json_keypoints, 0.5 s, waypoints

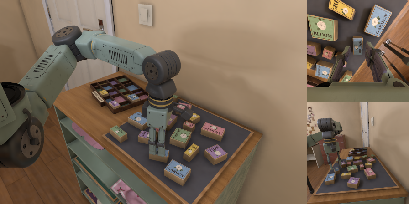R 498 -226 68, 0 0 -100, -97 -23 0, 41. Base. Camera 107 -429 494, 73 42 -53, 50 -87 0
{"arm": {"points": [497.8, -226.3, 187.6, 527.4, -219.0, 67.5, 467.7, -233.1, 67.6]}, "base": [0.0, 0.0, 0.000]}

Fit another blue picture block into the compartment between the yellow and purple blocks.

{"arm": {"points": [498.0, -226.1, 164.4, 527.5, -218.5, 44.4, 467.9, -233.1, 44.5]}, "base": [-0.1, 0.0, 0.000]}
